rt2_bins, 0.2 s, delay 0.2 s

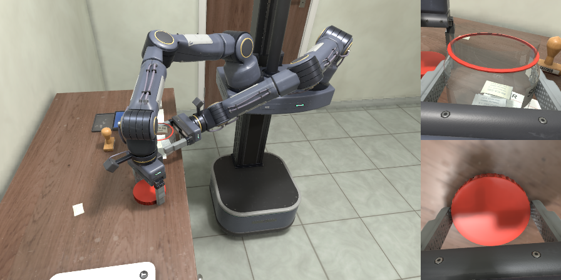R 540 -542 14, 0 0 -100, -82 -57 0, 95. L 383 -505 63, 41 -91 -9, -91 -42 0, 95. Camera 1092 -479 630, -76 15 -63, 16 99 3

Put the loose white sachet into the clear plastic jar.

0 128 126 137 128 128 128 18 128 128 128 128 128 128 55
